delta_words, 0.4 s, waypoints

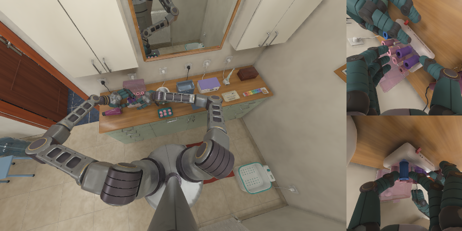R -318 1059 696, -58 71 41, -57 0 -82, 29, tips 0 -31 231, 37 124 233, 0 26 234, -37 124 233. L -463 1042 667, 50 71 49, -51 70 -49, 100, tips 0 66 232, 37 -62 235, 0 -62 235, -37 -62 235. Camera 1164, 0 91 42, 100 0 0

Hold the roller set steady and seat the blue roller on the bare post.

R down 1 tipaway 0 open 12t500493500i500505498m500508500r500505498 L down 1 near 1 tipaway 0 open 3t500502501i500500500m500500500r500500500
